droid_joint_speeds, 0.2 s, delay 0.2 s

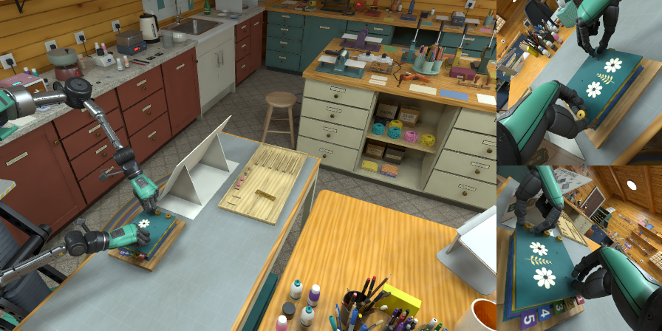R joints 28 14 -50 85 23 -31 5, 517 75 81, 32 28 -91, 66 62 43, 2, tips 15 39 124, 23 56 126, 6 56 126, -10 40 66, -21 39 60. L joints 73 66 -101 103 63 -28 16, 468 234 80, 1 2 -100, -84 54 1, 13, tips 16 -31 124, 24 -57 125, 6 -60 125, -10 -43 56, -22 -42 50. Torso joints 351. Base. Camera 988 -568 977, -12 78 -61, 99 16 1

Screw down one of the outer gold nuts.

[0.00, 0.00, 0.00, 0.00, 0.00, 0.00, 0.00, 0.83, 0.000, 0.000, 0.000, 0.000, 0.000, 0.000, 0.000, 0.000, 0.000, 0.000, 0.000, 0.000, 0.000, 0.000, 0.000, -0.27, -0.18, 0.43, -0.47, 1.33, -0.61, -2.19, 1.00, -0.006, 0.000, -0.001, 0.000, 0.000, 0.000, 0.000, 0.000, 0.000, 0.000, 0.000, 0.000, 0.000, 0.000, 0.000, 0.002, 0.000, 0.000, 0.00]
